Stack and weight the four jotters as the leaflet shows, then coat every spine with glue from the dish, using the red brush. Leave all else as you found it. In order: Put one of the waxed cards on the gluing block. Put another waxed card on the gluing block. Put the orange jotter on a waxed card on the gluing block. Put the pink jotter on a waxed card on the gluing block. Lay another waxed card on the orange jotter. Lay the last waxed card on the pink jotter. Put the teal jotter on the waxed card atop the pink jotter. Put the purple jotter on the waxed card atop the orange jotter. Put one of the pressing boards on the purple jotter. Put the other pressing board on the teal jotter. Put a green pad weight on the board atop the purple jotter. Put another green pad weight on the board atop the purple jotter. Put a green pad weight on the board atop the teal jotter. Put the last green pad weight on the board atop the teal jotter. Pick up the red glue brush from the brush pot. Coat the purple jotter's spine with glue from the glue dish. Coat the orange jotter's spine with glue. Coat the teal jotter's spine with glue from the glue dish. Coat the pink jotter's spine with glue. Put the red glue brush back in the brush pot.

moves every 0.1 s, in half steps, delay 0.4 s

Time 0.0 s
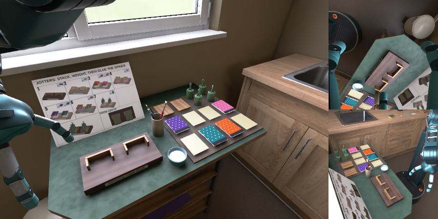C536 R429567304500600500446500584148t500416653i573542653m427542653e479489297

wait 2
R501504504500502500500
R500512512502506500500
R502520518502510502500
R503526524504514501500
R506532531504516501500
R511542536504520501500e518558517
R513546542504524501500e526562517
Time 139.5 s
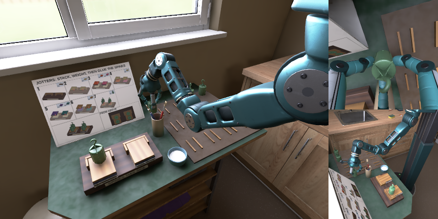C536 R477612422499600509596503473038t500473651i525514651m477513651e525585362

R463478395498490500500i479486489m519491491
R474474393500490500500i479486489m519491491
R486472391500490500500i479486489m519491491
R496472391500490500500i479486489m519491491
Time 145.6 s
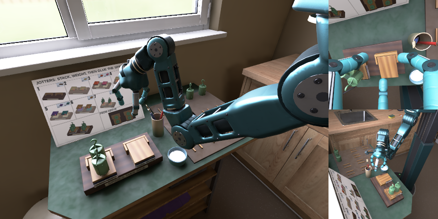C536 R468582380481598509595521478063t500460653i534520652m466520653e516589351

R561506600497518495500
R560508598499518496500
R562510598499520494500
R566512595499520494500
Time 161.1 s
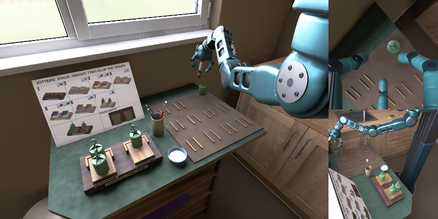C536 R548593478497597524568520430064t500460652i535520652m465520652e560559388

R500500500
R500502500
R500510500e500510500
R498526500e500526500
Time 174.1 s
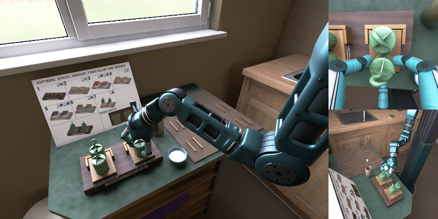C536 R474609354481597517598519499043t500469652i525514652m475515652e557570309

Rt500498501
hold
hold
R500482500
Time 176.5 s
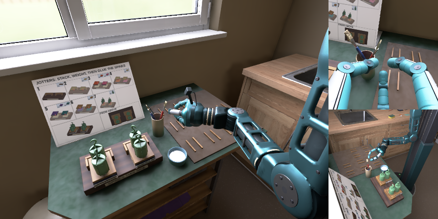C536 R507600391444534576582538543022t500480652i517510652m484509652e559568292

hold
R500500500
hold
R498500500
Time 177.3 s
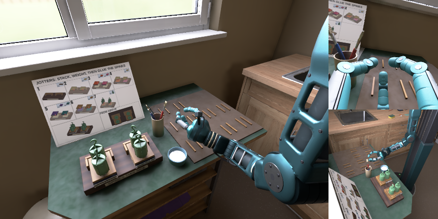C536 R515606393455500589584534542024t500480653i518510653m482510652e558570298

R443492491504494501500
R447492498505494503500
R457494511
R468496523
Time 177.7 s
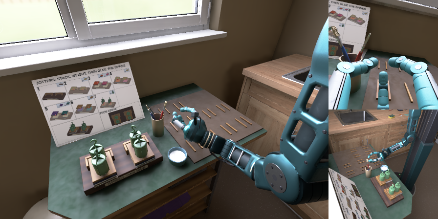C536 R510605392454499589583534544024t500480653i518510653m482510652e559570299

R478498525
R486498521
R494500511
R499500504
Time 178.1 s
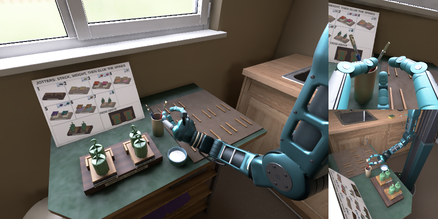C536 R499603392451496587581534548024t500480653i518510653m482510652e560570302

hold
hold
R502500500498498498500
R504500499497498496500t500503500i497498500m502499500
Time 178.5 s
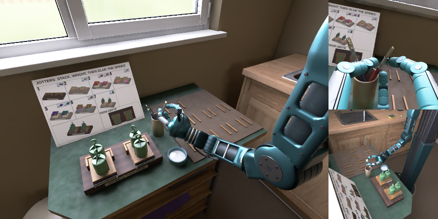C536 R496603396451496587581534548024t500480653i518510653m482510652e558570307

R504500499t500506500i495497500m504498500
Rm504497500
R502500500t500506500i495497500m504497500
Rt500501500i495497500m505497500
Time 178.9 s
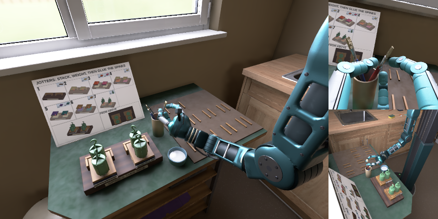C536 R496603396450497586581534548024t500480653i518510653m482510652e558570307

Ri495497500m505497500
Rt500499499i494497499m505497500
Ri494497499m505497500
Ri495497499m505497499
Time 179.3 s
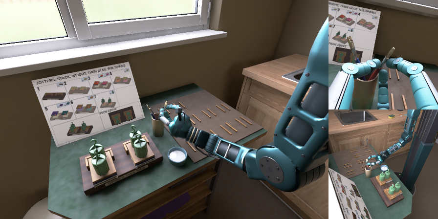C536 R497603396450497586581533548013t500486653i512507653m487508653e559570306

Rt500503499i498499499m502499499
Rt500505498i496498497m504498497
hold
Rt500505498i495497497m505497497
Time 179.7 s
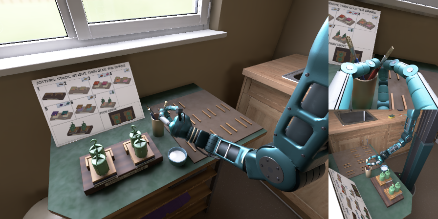C536 R497603396450497586581533548006t500483653i507504653m492505653e559570306

hold
hold
Rt500509496i490494494m510494494
Rt500515493i483490489m517490489
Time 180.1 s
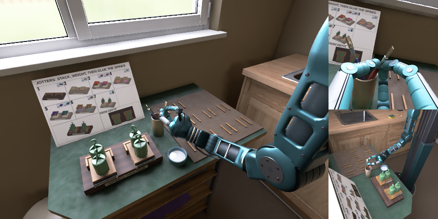C536 R497603396450497586581533548004t500485652i506504652m493504652e559570306

Rt500519490i478487483m522487483
hold
hold
Rm521488484
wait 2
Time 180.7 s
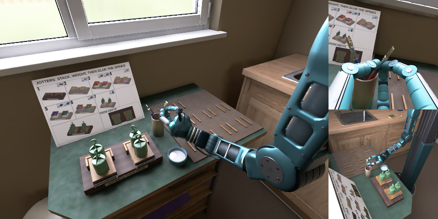C536 R497603396450497586581533548001t500486652i505503652m494503652e559570306

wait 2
Rt500516491i481489486m519489486
Rt500508495i492495493m508495493
Rt500498499i506504499m494503499
Rt500493500i512507501m488507501
Rt500493501
Ri509505502
Rt500498501
Rt500501500
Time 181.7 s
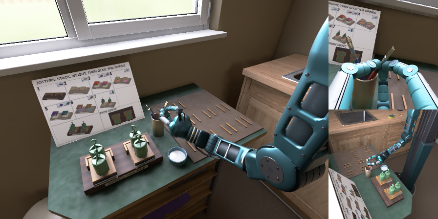C536 R497603396450497586581533548003t500485652i506504651m493504651e559570306

Rt500501500
hold
hold
R498502502499500506500
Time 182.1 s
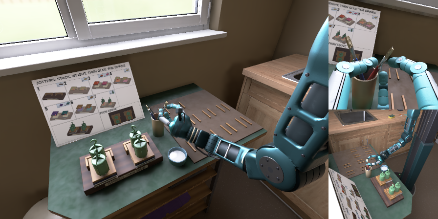C536 R497603396450497586581533548025t500479653i518510652m482510652e559570306

R499502504500502510500t500503500i497498500m502499500
R499502504502502508500t500505500i495497500m504498500
Rt500505500
Rt500506500i495497500m504497500
Rt500500499i495497500m504497500
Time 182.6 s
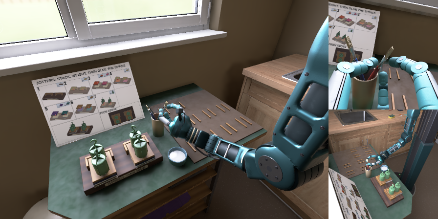C536 R497603396450496587580536548025t500480653i518510653m482510652e559570306

Ri495497500m504497500
Ri495497500m505497500
Rt500499500i495497500m505497500
Ri495497500m505497500
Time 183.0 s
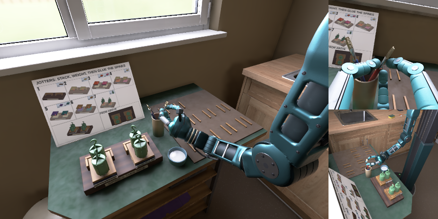C536 R496604396451495587580537548013t500485653i513507653m486508653e558570308

Rm505497499
Rt500502499i496498498m503498498
Rt500504498i495497496m504497496
Rt500505498i494497496m505497496
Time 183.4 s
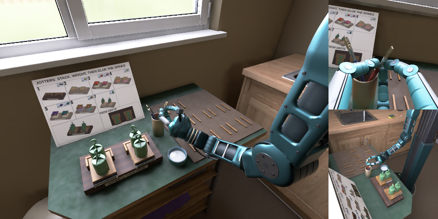C536 R496604396451495587580537547007t500483652i507504653m491505653e558570308

Rm505497497
Rt500504499
hold
hold
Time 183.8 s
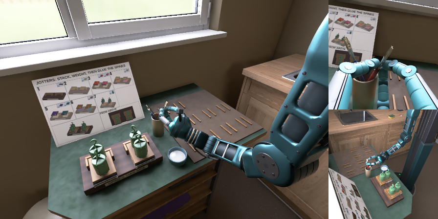C536 R497604396451495587580537547005t500483652i506503653m492504652e558570308

Rt500508497i490494494m511494494
Rt500514494i482490488m518490489
Rt500518490i477487482m523487483
hold
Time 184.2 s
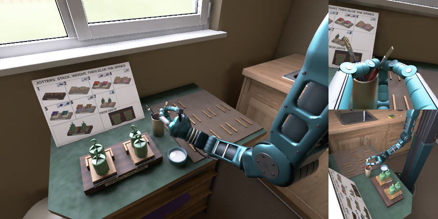C536 R496604396451495587580537547004t500484652i506503653m492504652e558570308

hold
R502482502
R507460503
R511432504
R515410503
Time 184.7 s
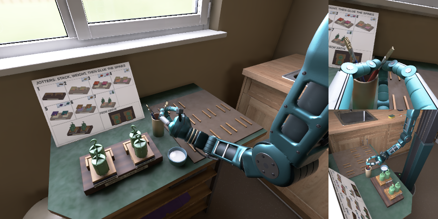C536 R496604396451495587580537547001t500486652i505503652m494504652e558570308

R517394505
R520392506498500500500
R520408506489500498500
R524430505478498494500
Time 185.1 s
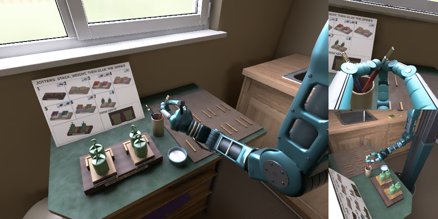C536 R498594397451495587580537547001t500486651i505503652m494504652e560570303

R535456503462494491500
R546478503449492490500
R551498498438492488500
R549512490434492485500
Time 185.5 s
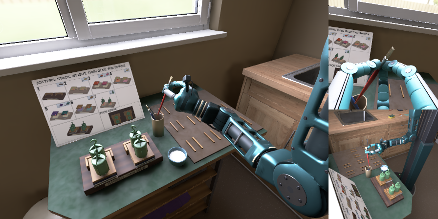C536 R502574398450500587580538546001t500486651i505503652m494504652e562569294

R540528478431496483500
R532536467429498482500
R520544455431502481500
R509548445431504479500
